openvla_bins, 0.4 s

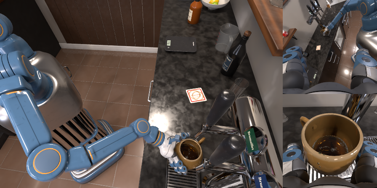R 177 238 674, 85 48 21, -31 79 -53, 115, tips 0 -77 113, 15 76 115, -15 75 115. L -303 -507 643, 45 89 -1, -87 44 23, 115, tips 0 72 116, 15 -71 117, -15 -71 117. Camera 1715, -6 -58 -81

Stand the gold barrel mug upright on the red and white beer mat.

130 130 129 128 128 128 255 128 128 128 128 128 128 128 128 128 128 128 128 128 128 128 255 128 128 128 128 128 128 128 128 128
